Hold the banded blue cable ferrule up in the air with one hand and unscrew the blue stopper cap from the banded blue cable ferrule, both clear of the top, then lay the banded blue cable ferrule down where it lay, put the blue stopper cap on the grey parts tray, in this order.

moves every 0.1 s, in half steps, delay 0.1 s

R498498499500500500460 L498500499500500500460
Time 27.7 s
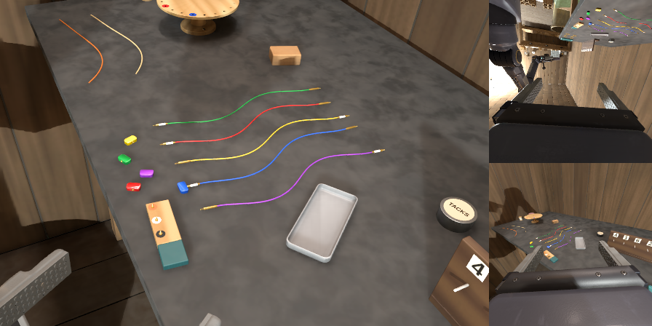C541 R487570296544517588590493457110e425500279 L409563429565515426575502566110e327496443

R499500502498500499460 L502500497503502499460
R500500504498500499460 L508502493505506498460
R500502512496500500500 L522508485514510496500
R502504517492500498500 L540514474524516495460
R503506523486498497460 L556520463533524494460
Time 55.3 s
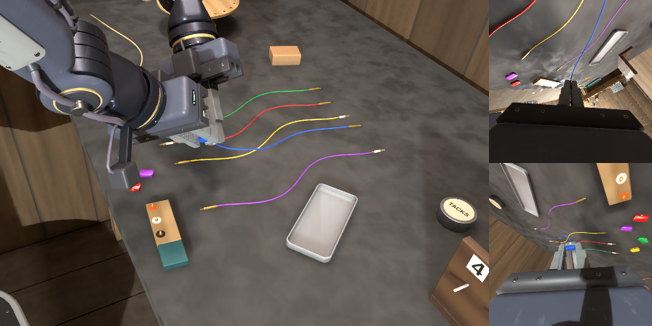C541 R494600376550571549415552510019e437495310 L497604379525564428585450485002e408542429

R498498499444420445500
R498500499454436456500
R497498501468454468511
R497498501483476481500
hold
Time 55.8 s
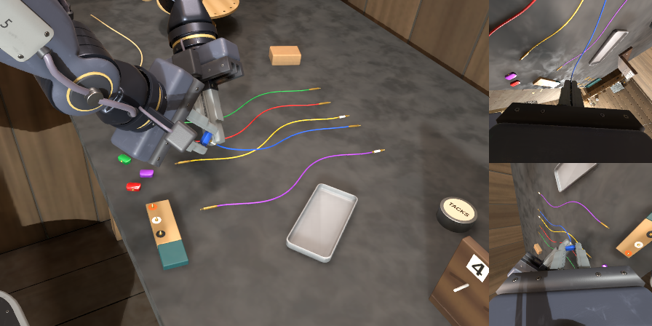C541 R494600376550571549458570442022e435494315 L497604379526565428585450485002e408542429

R497498501500500500500
R498498499502504504500
R498498499514518512500
R497498501526536524500
R496498500542558540500
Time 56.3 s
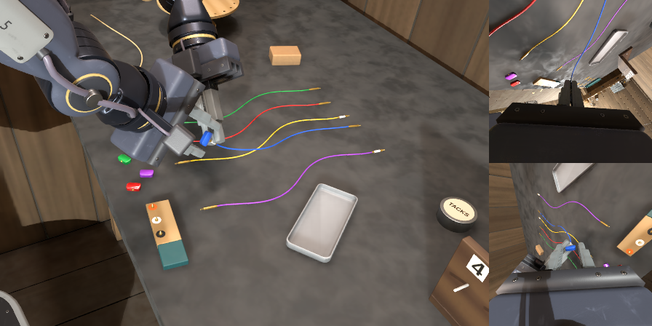C541 R494600376550571549449570451030e435494314 L497604379526565428585450485002e408542429

R496498502553574553500
R498498499559582559500
R497498501560584557500
R497498501560584557500
R497498501559584559500e515514474
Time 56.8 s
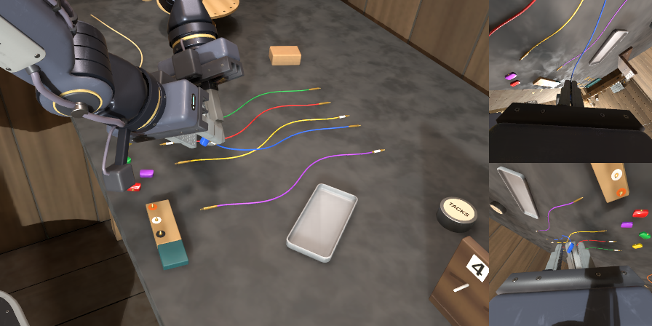C541 R494600376551571549414537535030e437495309 L497604379526565428585450485002e408542429

R498498499559582559500
R497498501558582556500
R497498501558582556500
R497498501560582557500
R498498499560582557500
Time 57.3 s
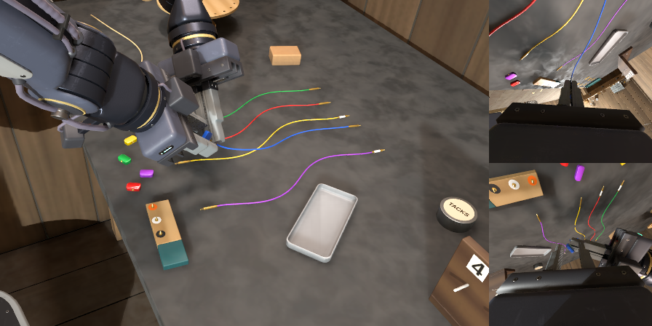C541 R494600376550571549469461587030e440499303 L497604379526564428585450485002e408542429

R497498501558582556500
R497498501558582556500
R497498501560582557500
R497498501560584557500
R498498499560584557500
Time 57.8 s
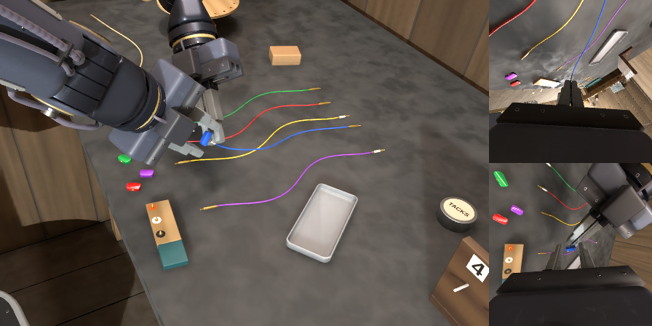C541 R494600376551571549559430540030e444504295 L497604379526564428585450485002e408542429

R497498501560582557500e522538462
R497498501558582556500
R498498499558582556500
R497498501559582554500
R497498501558582556500e526556462
